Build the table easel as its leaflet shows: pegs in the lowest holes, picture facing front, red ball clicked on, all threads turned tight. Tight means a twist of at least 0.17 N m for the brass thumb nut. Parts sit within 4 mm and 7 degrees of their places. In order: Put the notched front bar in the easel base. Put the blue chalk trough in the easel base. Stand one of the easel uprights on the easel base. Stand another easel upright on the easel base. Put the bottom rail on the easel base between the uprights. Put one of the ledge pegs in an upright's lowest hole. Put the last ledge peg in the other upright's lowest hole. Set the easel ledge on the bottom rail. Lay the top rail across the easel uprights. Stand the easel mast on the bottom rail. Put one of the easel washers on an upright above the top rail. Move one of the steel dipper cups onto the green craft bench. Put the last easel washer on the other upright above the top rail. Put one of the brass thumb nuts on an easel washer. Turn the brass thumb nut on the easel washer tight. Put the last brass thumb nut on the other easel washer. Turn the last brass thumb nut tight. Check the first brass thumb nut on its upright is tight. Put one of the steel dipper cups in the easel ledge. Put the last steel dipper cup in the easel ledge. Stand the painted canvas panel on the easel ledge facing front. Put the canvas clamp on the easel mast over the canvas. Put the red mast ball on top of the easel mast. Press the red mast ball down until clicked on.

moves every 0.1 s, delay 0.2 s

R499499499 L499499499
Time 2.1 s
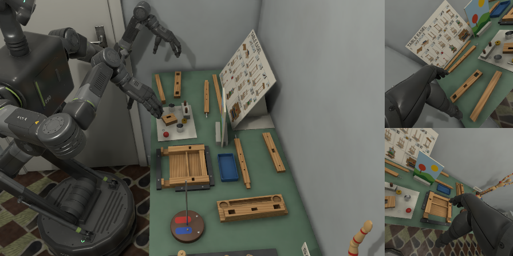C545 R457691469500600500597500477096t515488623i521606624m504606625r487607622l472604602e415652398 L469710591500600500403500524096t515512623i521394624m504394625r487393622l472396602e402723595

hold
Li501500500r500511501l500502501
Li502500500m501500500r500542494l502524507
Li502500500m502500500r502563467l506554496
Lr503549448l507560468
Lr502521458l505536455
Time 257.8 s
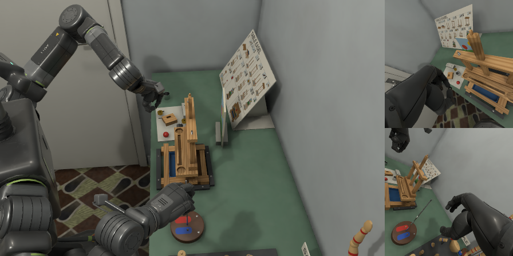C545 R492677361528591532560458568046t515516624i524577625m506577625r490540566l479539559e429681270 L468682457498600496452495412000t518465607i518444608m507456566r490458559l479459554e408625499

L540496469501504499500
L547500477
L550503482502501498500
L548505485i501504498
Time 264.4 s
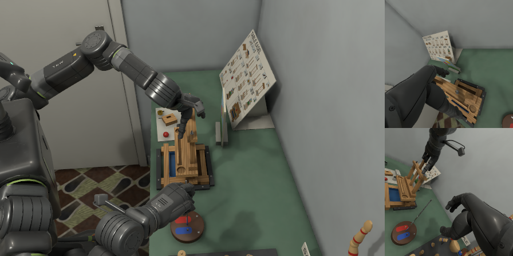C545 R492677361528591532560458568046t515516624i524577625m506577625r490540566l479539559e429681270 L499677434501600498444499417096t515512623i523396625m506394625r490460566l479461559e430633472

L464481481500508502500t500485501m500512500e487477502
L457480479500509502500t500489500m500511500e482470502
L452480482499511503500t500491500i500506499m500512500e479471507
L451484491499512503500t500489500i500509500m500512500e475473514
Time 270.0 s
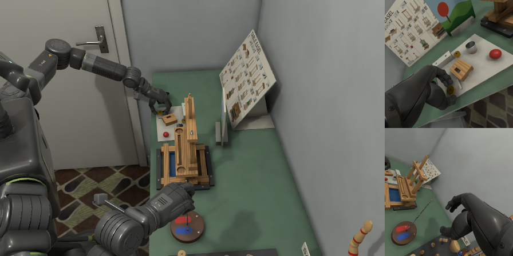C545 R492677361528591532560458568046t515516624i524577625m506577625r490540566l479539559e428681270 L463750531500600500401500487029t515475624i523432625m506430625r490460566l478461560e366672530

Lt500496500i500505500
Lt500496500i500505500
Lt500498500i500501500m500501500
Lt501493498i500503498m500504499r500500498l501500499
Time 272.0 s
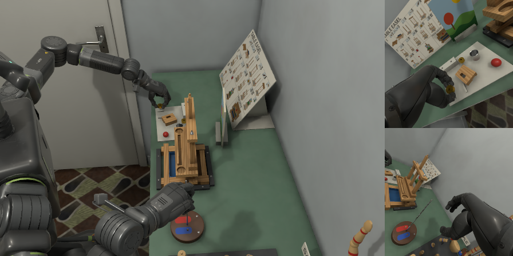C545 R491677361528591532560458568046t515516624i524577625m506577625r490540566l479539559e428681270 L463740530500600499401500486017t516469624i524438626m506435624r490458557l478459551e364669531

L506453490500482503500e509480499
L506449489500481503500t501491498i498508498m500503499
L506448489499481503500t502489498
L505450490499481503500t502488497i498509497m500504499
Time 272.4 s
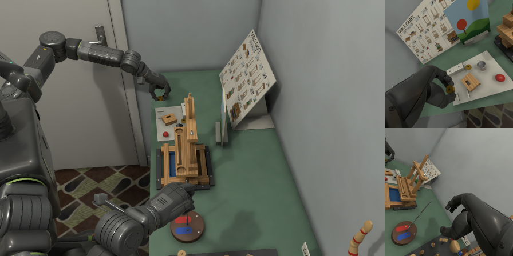C545 R492677361528591532560458568046t515516624i524577625m506577625r490540566l479539559e429681270 L464724527497600499406497466017t516469624i524439626m506435625r490457556l478458551e365664531

L506450490499481503500t502487496
L506449490500481503500m500504498e521476493
L506449489500481503500i499509497e523472491
L505449489499481503500
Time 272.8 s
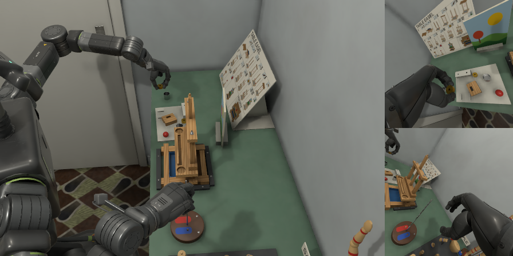C545 R491677361528591532560458568046t515516624i524577625m506577625r490540566l479539559e428680270 L467705523494600497418493444016t515468624i523439626m506436625r490457556l478458551e371657530

L505448489499481503500
L505449490499481503500
L505450490500481504500
L505455491499483503500e525472481
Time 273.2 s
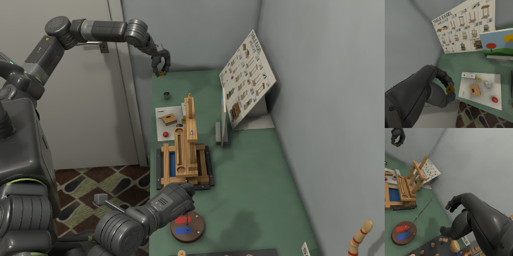C545 R492677361528591532560458568046t515516624i524577625m506577625r490540566l479539559e429681270 L469685519491599494435490424016t515468624i524439626m507436624r490457556l478458551e380647526

L504463492500486502500
L502478495500492501500
L500491498500497501500
hold
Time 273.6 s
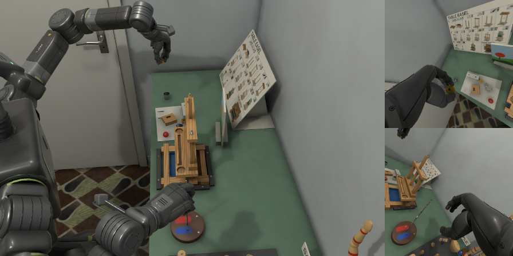C545 R492677361528591532560458568046t515516624i524577625m506577625r490540566l479539559e429681270 L471668515490599491454487412016t515468624i524439626m507436624r490457556l478458551e389637519

hold
hold
hold
hold
L499500501
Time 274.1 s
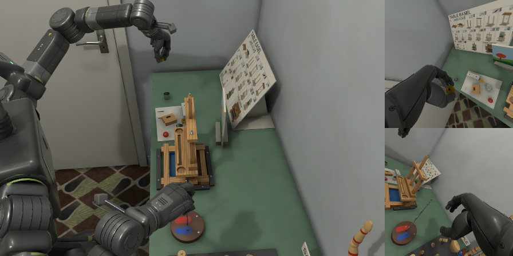C545 R492677361528591532560458568046t515516624i524577625m506577625r490540566l479539559e429681270 L471667515489599491455487412016t515468624i524439626m507436624r490457556l478458551e390636518

L499500502
hold
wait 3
B501503494
B503509483
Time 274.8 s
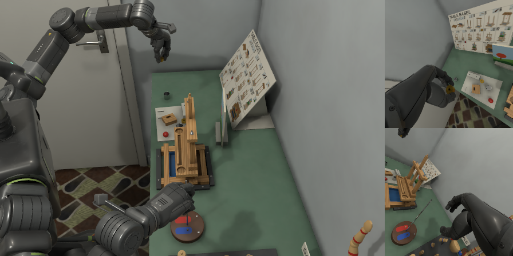C545 R492677361528591532560458568046t515516624i524577625m506577625r490540566l479539559e429681270 L470668515489599491455487412016t515468624i524439626m507436624r490457556l478458551e390636518

B506516469
B509521458
B511526448
B512531440
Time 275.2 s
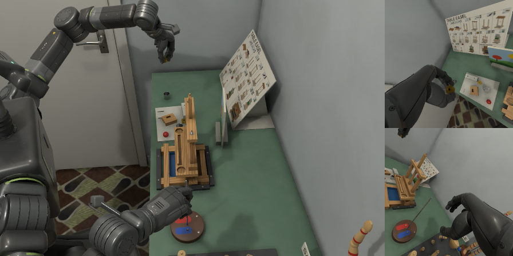C545 R490677358530591531563457565046t515516624i524577625m506577625r490540566l479539559e422681271 L476667513489599492450487414016t515468624i524439626m507436624r490457556l478458551e396636521

B514535431
B515536427
B516537423
L501500500t503488497i498510497 B517538422
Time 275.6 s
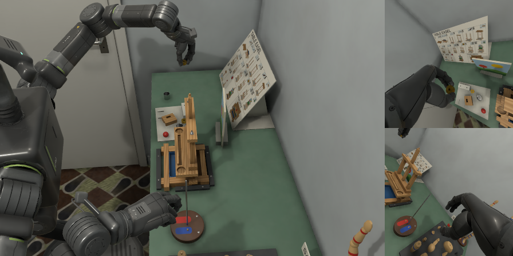C545 R481677353535591525573458553046t515516624i524577625m506577625r490540566l479539559e400681279 L495668508487599494436487424016t515468624i524439626m507436624r490457556l478458551e418636529

B517538423
B515537427
B514534433
B512530440
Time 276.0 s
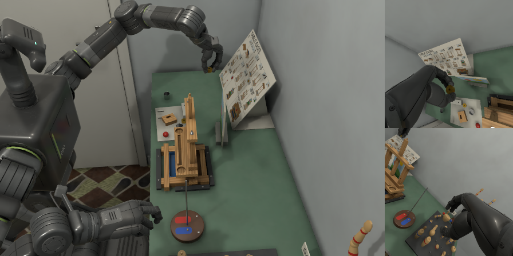C545 R469677348539591516584458535046t515516624i524577625m506577625r490540566l479539559e373681294 L519668495486599497420487441016t516469624i524439626m507436624r490457556l478458551e448636533

B510525449
B508520459
B506514471
B503508483
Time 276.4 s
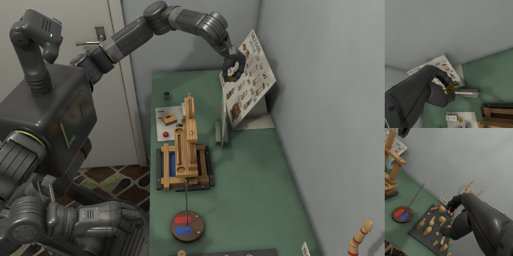C545 R459677346541591508589458519046t515516624i524577625m506577625r490540566l479539559e354681311 L535668482486599499411487457016t516469624i524439626m507436624r490457556l478458551e473636532

hold
Lt502487496m500502499
hold
hold
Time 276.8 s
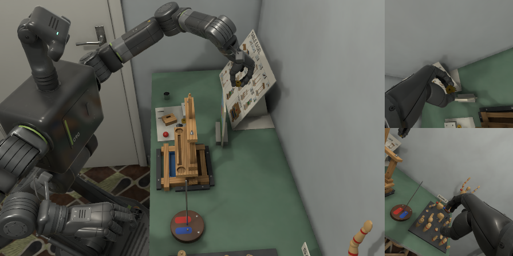C545 R456677345542591506590458514046t515516624i524577625m506577625r490540566l479539559e349681316 L540668476485599500408487462016t516469624i524439626m507436624r490457556l478458551e480636530

hold
hold
L491495491501495500500
L481490478502489500500e501483479
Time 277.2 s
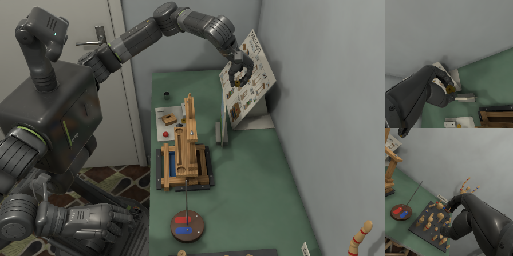C545 R456677345542591506590458514046t515516624i524577625m506577625r490540566l479539559e349681316 L539668476486599500408487462016t516469624i524439626m507436624r490457556l478458551e480636530

L472485466502484500500e497469468
L467483461503482500500e491459460
L465481460503480500500e486456454
L465481460503480501500e481456450
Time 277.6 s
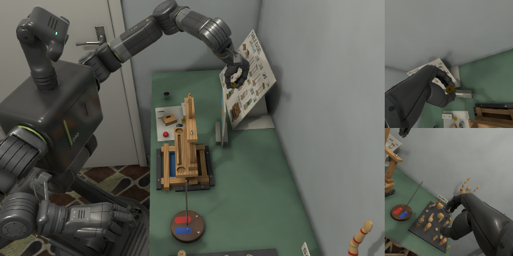C545 R456677345542591506590458514046t515516624i524577625m506577625r490540566l479539559e349681316 L533665469486599500414488451016t516469624i524439626m507436624r490457556l478458551e480630524

L466482461503480501500e477460446
L466483462503480500500e473464444
L469488466503480500500e476475449
L473494471502480499500e484487456
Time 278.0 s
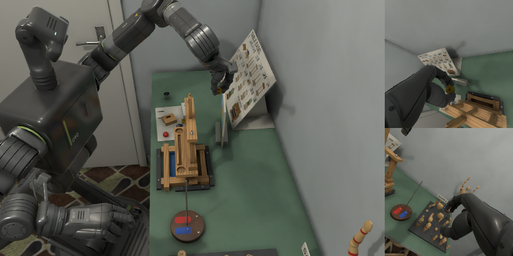C545 R456677345542591506590458514046t515516624i524577625m506577625r490540566l479539559e349681316 L520658453485599501430490429016t516469624i524439626m507436624r490457556l478458551e473613505

L479502477502480498500e492497465
L483509482502480498500e497503470
L486516487503480497500
L488520490503480497500
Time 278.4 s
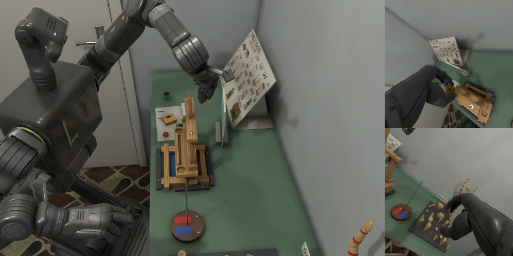C545 R456677345542591506590458514046t515516624i524577625m506577625r490540566l479539559e349681316 L509655440487599500452494413016t516469624i524439626m507436624r490457556l478458551e466607488

L490522493502480496500
L492524494502481496500
L492526495502481496500
L493526496502481496500
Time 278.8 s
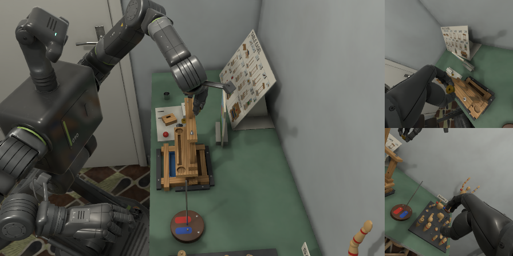C545 R456677345542591506590458514046t515516624i524577625m506577625r490540566l479539559e349681316 L504663435491600501477499403016t516469624i524439626m507436624r490457556l478458551e466609479

L494527497502485497500e510514491
L496526498501490498500e514516496
L498518500500495499500e512513499
L500507501
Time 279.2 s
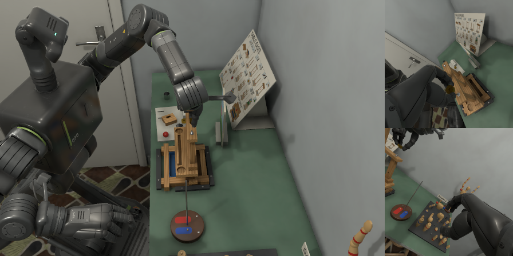C545 R456677345542591506590458514046t515516624i524577625m506577625r490540566l479539559e349681316 L501673433496600503501503400016t516469624i524439626m507436624r490457556l478458551e469613475

L500500501500499500500
L499498501
hold
hold
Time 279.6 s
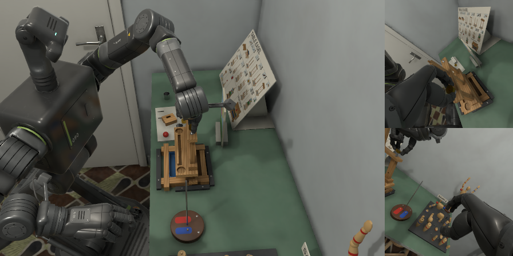C545 R456677345542591506590458514046t515516624i524577625m506577625r490540566l479539559e349681316 L501678433497600503506503400016t516469624i524439626m507436624r490457556l478458551e472617475

hold
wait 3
L499502501499501497500
L498504501499501494500t502488496i498511496m500502500
L498505501
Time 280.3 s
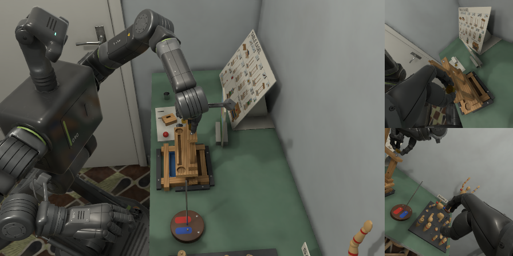C545 R456677345542591506590458514046t515516624i524577625m506577625r490540566l479539559e349681316 L501678433497600503506503400016t516469624i524439626m507436624r490457556l478458551e472617475

L499504501500500497500t501490497i498510496
L500504501t502492498i499508497m500501500
L500504501
L500505501
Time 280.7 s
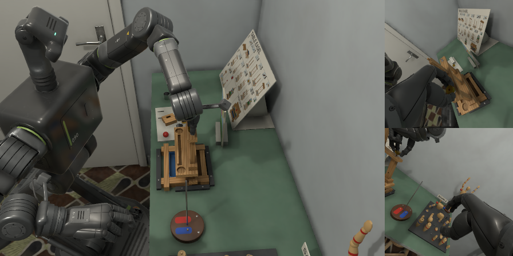C545 R456677345542591506590458514046t515516624i524577625m506577625r490540566l479539559e349681316 L500680433503600503506502400016t515469624i523440625m507436624r490457556l478458551e471616475

L500504502
L500502502
hold
L500500501
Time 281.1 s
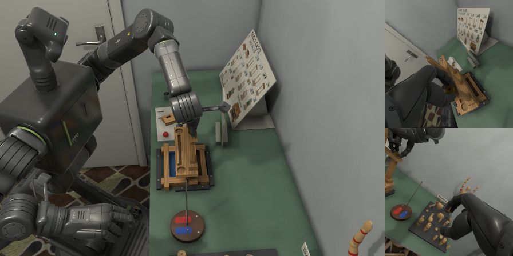C545 R456677345542591506590458514046t515516624i524577625m506577625r490540566l479539559e349681316 L500682433503600503506503400017t515469624i524440625m507435625r490457556l478458551e471616475

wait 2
L500500501500510500500
L500500501500523500500
L500500501500539500500e495488516
L500500501500552500500
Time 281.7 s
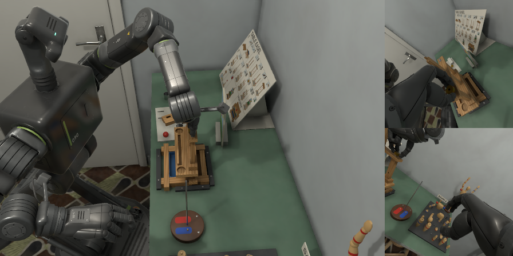C545 R456677345542591506590458514046t515516624i524577625m506577625r490540566l479539559e349681316 L500682433503600502498503400017t516469624i524440625m507435625r490457556l478458551e471616476

L500500501501558500500t501490497e496486535
L500500501501561500500t502488497i498509497m499502499
L500500501501560500500t502487497i498510497m499503499
L499500501501560500500e504503555
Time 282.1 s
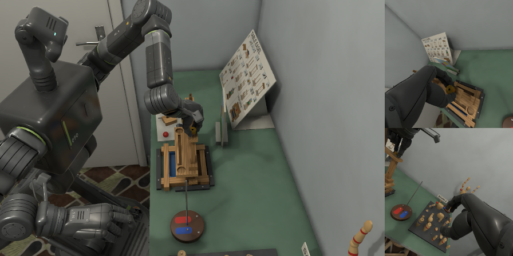C545 R456677345542591506590458514046t515516624i524577625m506577625r490540566l479539559e349681316 L500682433504600500434503425016t516469624i524440625m507435625r490457556l478458551e470611486

L499500501501561500500
L499500502501560500500t501488496e506519562
L500500502500560500500
L500500502500560500500e506533557
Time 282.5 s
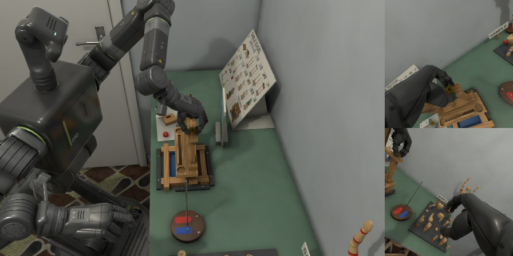C545 R456677345542591506590458514046t515516624i524577625m506577625r490540566l479539559e349681316 L500682433503600498400503497016t517469624i524439626m506436625r490457556l478458551e472612507

L500500502500555500500
L501500502501551500500
L501500502500548500500
L502500501500547500500e518550514
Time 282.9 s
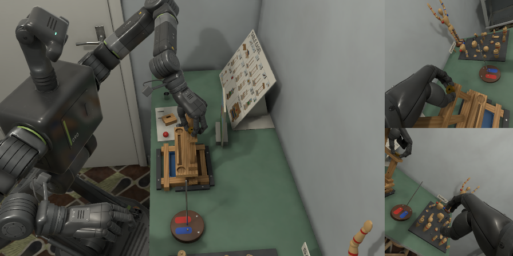C545 R456677345542591506590458514046t515516624i524577625m506577625r490540566l479539559e349681316 L499682433502600497427503568016t517469624i524439626m506436625r490457556l478458551e474624528

L502500502500548500500e524560503
L502501503501552501500t500488497i498510496e526561490
L502501503501555500500
L501501501501559500500
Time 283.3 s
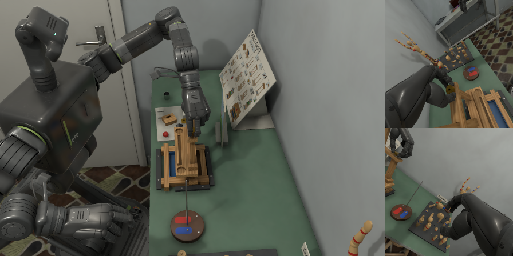C545 R456677345542591506590458514046t515516624i524577625m506577625r490540566l479539559e349681316 L500682433500600497482503598016t517469624i524439626m506436625r490457556l478458551e480642534

L500500501501561500500
L500500501501562500500e517507446
L501500501501563500500e512499443
L501500500501562500500
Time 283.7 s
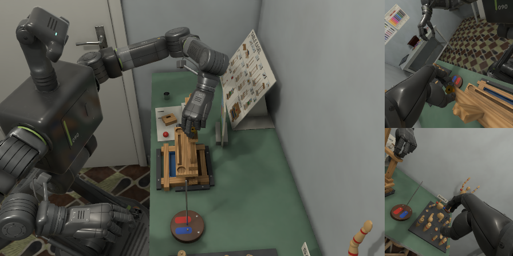C545 R456677345542591506590458514046t515516624i524577625m506577625r490540566l479539559e349681316 L500682434498600499556502583016t515469624i523440625m506436624r490457556l478458551e488655523

L500500500501560500500e503490441
Re499500500 L500500500501552499500e497475452
L500500501502540499500e490459466
L501500502502523499500e490465480
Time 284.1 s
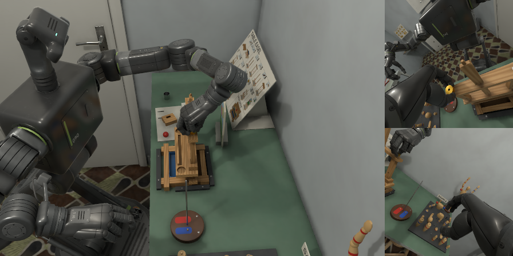C545 R456677345542591506590458514046t515516624i524577625m506577625r490540566l479539559e349681316 L500682434497600500599503516016t515469624i523440625m506436624r490457556l478458551e492655501

L501500502501510499500
L501500502
hold
hold
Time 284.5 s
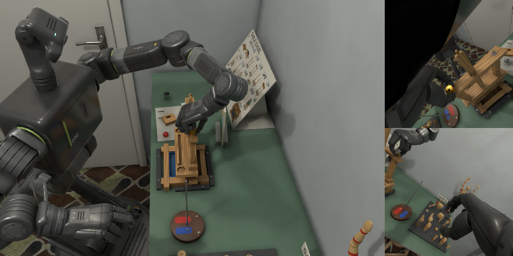C545 R456677345542591506590458514046t515516624i524577625m506577625r490540566l479539559e349681316 L500682434498600502599502488016t515469624i523440625m506436624r490457556l478458551e489643492

hold
L499500501t501490497i499507498
Lt500496499i500503499m500501500
Lt500501500i500499500m500499500
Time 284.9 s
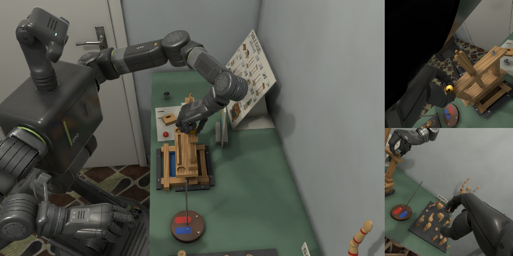C545 R456677345542591506590458514046t515516624i524577625m506577625r490540566l479539559e349681316 L501682434499600502599502488016t515469624i523440625m506436624r490457556l478458551e489643492

Lt500501500
Lt500502500i500498500m500498500
Lt500502500i500498500m500497500
Lt500505500i500494500m500495500r500500501l500500501
Li500493500r500503503l500500503
Lm500499500r500502506l500501503
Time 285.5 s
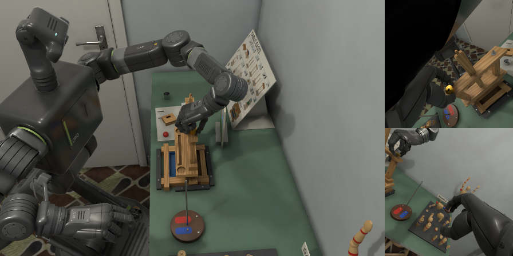C545 R456677345542591506590458514046t515516624i524577625m506577625r490540566l479539559e349681316 L501682434499600502599501488021t515472624i524437625m506434625r490457556l478458551e489643492

Lm500500501r500501504l501502505
L500499501500499500500r500500503l501502504
L500499501500491500500r500500502l500500503
L499499501499480500500r500500502l500500502
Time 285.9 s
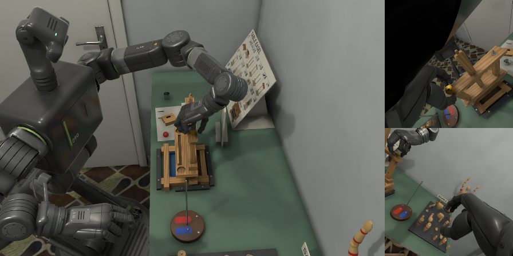C545 R456677345542591506590458514046t515516624i524577625m506577625r490540566l479539559e349681316 L500682434499600502599501488030t515476624i524431625m506430625r490459561l478460555e489643492

L498499502499464499500r500500502l500500502e500495533
L498499502499451499500r500500502
L498498501499442499500r500500502e492492557
L498498501498439500500e487489558
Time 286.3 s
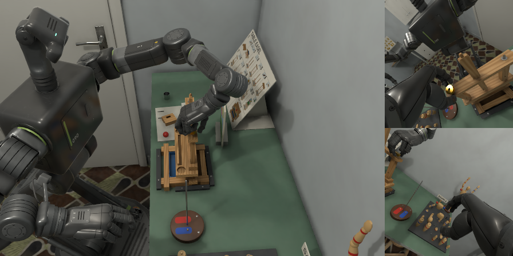C545 R456677345542591506590458514046t515516624i524577625m506577625r490540566l479539559e349681316 L500682433499600502599501513031t515476624i524430625m506430626r490459564l478460559e490643498

L498497500498438499500
L498498499499439499500e476478549
L499498499499440499500
L499498500499443499500e470463526
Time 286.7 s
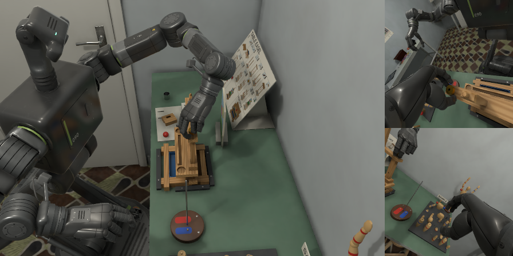C545 R456677345542591506590458514046t515516624i524577625m506577625r490540566l479539559e349681316 L500682433500600500560500580031t515476624i524430625m506430626r490459566l478461559e485639519

L500498500498446499500
L500498500499450499500e464447497
L499499499499453500500
L499499499500453500500e451432460
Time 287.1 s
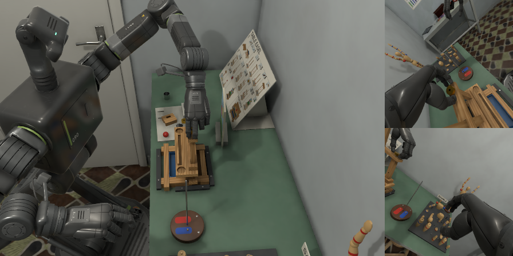C545 R456677345542591506590458514046t515516624i524577625m506577625r490540566l479539559e349681316 L500682433501600500487500599031t515476624i524430625m506430626r490459566l478461559e474625530

L500499500499453500500e444433444
L501498501499450500500
L501499501499446500500e454464435
L502499500499442500500e478485446
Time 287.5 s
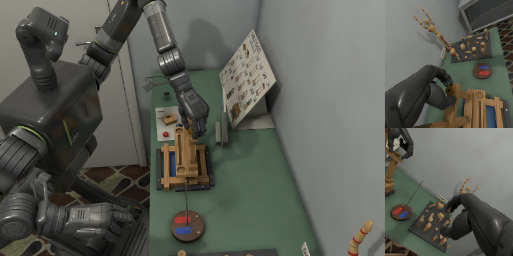C545 R456677345542591506590458514046t515516624i524577625m506577625r490540566l479539559e349681316 L499681432501600500431500573031t515476624i524430625m506430626r490459566l478461559e457601517

L503500500499440500500e503502459
L503500500499439500500e522513465
L502500500499439500500e534521467
L501500499499439500500e541529469
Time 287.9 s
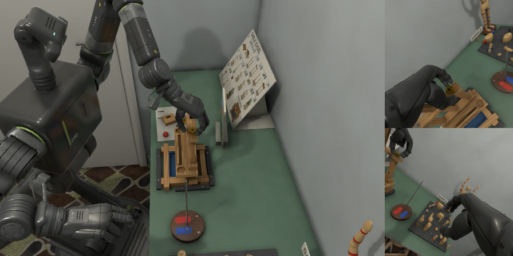C545 R455677345542591506590458514046t515516624i524577625m506577625r490540566l479539559e349681316 L500681432501600500400501506031t515476624i524430625m506430626r490459566l478461559e446593496

L501501500499439501500e546537472
L500501501499445501500t500499500m500501500e540536476
L500500502500457501500t501494499i500502500m500503499r500500499
L500500502500472501500t500499500i499500500m500501500r500501500
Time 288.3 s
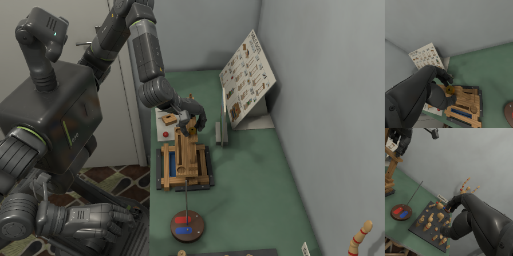C545 R456677345542591506590458514046t515516624i524577625m506577625r490540566l479539559e349681316 L500681432502600499427501431031t515476624i524430625m506430626r490459566l478461559e460602485

L500500501500486501500t500495499i500503500m500503499
Lt500501500i500501500m501501500r500500501
Lt500497500i500502500m500502500
Lt500493499i500503499m500504499r500500497l501500498
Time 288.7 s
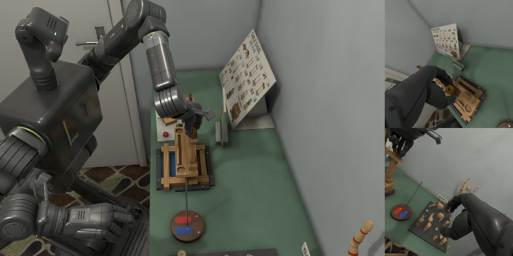C545 R456677345542591506590458514046t515516624i524577625m506577625r490540566l479539559e349680316 L500681432501600500463501407026t515473624i523432625m506432625r490460566l478461559e466609479

Lt501488497i499506499m500506498r500500497
Lt501491498r500500497l501500497
Lm500506498r500500497
L500499502500505500500t500495499l500500498
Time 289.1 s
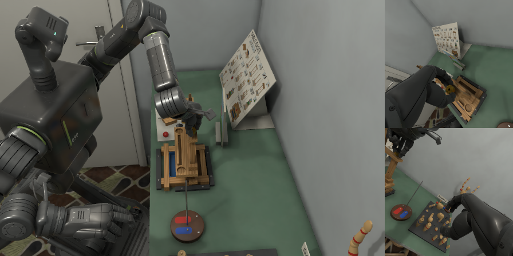C545 R456677345542591506590458514046t515516624i524577625m506577625r490540566l479539559e349681316 L500681432501600500463501407018t516468623i523435625m506434625r490460564l479460558e466609478

L500499502500514500500i500502499r500500497l500500498
L500499502500527500500t499494498r500500497l500500498
L500500502500543500500m500504499l500499498e508500536
L499500502500555500500t499493498m500505499r500499498l500499498
